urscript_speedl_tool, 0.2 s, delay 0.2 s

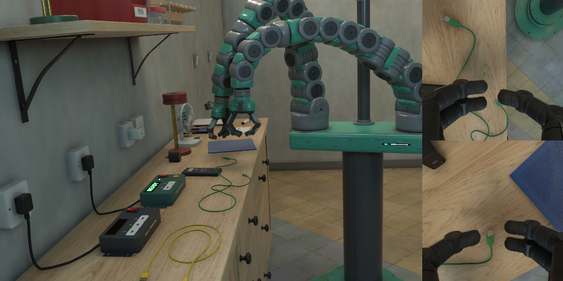R -1 395 1783, -16 98 11, 63 2 78, 28, tips 0 -23 130, 12 22 130, -12 22 130. L 91 359 1624, -3 100 3, 96 4 -27, 12, tips 0 15 129, 12 -14 131, -12 -14 131. Camera 1279, -2 22 98, 100 8 0

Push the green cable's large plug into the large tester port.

speedl(in_tool([0.056, 0.005, -0.032, 0.10, -0.18, 0.43]), a=5) # right
rq_move(198) # right
set_thumb([0.000, 0.000, 0.000]) # right
set_index([0.000, 0.000, 0.000]) # right
set_middle([0.000, 0.000, 0.000]) # right
speedl(in_tool([0.051, -0.104, 0.095, -0.08, -0.04, 0.56]), a=5) # left
rq_move(230) # left
set_thumb([0.000, 0.000, 0.000]) # left
set_index([0.000, 0.000, 0.000]) # left
set_middle([0.000, 0.000, 0.000]) # left
